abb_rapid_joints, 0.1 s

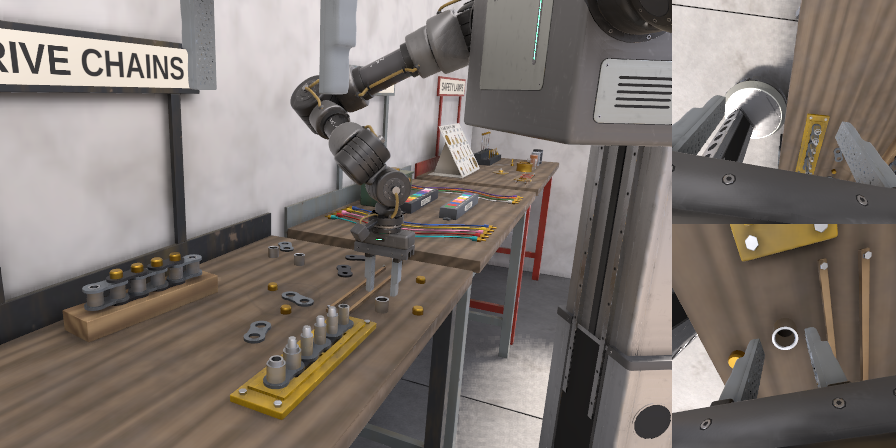R joints 65 28 -122 128 -67 -44 131, 258 -213 54, 0 0 -100, 83 -55 0, 42. L joints 140 44 -136 109 -71 30 -164, 480 379 448, 0 0 -100, 77 -64 0, 110. Torso joints 932. Base. Camera 470 760 440, -11 -96 -25, -99 11 3
T_ROB_R: MoveAbsJ [65.0,27.6,-121.9,127.6,-67.1,-43.8,130.8], vmax, fine, tool0;
T_ROB_R: g_MoveTo 41.7;
T_ROB_L: MoveAbsJ [139.8,43.5,-136.4,108.7,-71.5,29.8,-164.4], vmax, fine, tool0;
T_ROB_L: g_MoveTo 110.0;
Set_torso [931.7];
Set_base [0.0,0.0,0.0];

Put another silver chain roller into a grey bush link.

T_ROB_R: MoveAbsJ [64.5,28.3,-122.1,127.8,-66.8,-44.3,130.2], vmax, fine, tool0;
Set_base [0.2,0.0,0.0];
